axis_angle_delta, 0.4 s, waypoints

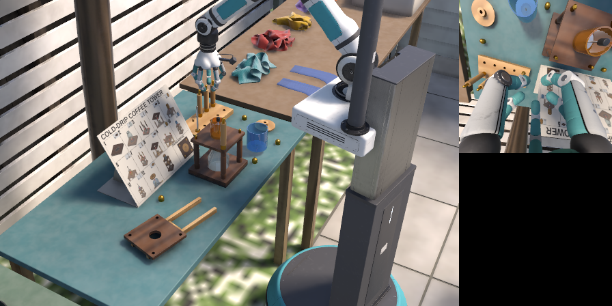R 601 148 293, -1 0 -100, 50 87 0, 41, tips 0 -29 146, 27 -9 146, 17 23 146, -17 23 146, -27 -9 146. Base. Camera -779 1612 1438, 53 -61 -59, -75 -66 0

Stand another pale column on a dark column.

position: 11.4 -7.9 -5.1; rotation: -0.31 -0.95 -0.04 0.5; gripper: 4.1; thumb: 0.0 0.0 0.0; index: 0.0 0.0 0.0; middle: 0.0 0.0 0.0; ring: 0.0 0.0 0.0; little: 0.0 0.0 0.0
base: 0.0 0.0 0.0
